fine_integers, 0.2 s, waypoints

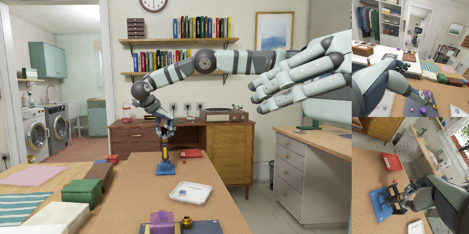R 498 -381 145, 1 1 -100, -95 -30 -1, 20, tips 13 22 104, 21 55 106, 5 55 105, -8 37 46. L 419 220 331, 29 -83 -48, -95 -30 -4, 81, tips 13 10 103, 18 -89 104, 3 -89 105, -11 -90 102. Base. Camera 593 450 338, -17 -98 -14, -99 17 -2
49782,-38092,14534,-25189,18512,-58,2048,1295,2167,10429,2068,5450,10607,543,5501,10521,-822,3655,4636,41858,21989,33070,18408,-13794,11293,8060,1260,1026,10333,1775,-8897,10428,337,-8946,10526,-1057,-9014,10208,0,0,0

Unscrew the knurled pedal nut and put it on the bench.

49748,-37980,14599,-23933,20130,-67,2118,1297,2224,10414,2068,5550,10607,539,5532,10484,-820,3659,4628,41845,22041,33045,18408,-13794,11299,8060,1259,1026,10333,1776,-8897,10428,337,-8946,10527,-1057,-9014,10208,6,-1,1
